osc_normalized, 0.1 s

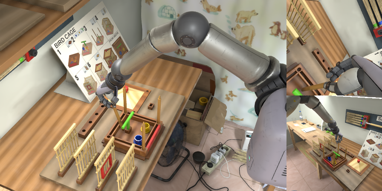R 578 -250 183, -20 -12 -97, 96 -20 -17, 6, tips 11 24 105, 19 42 104, 5 43 104, -8 28 56. Base. Camera 278 583 1019, 15 -73 -67, -98 -21 0

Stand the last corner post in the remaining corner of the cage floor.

[-0.007, 0.009, 0.000, -0.022, -0.011, 0.001, 0.86, 0.000, 0.000, 0.000, 0.000, 0.000, 0.000, 0.000, 0.000, 0.000, 0.000, 0.000, 0.000, 0.000, 0.000, 0.000]
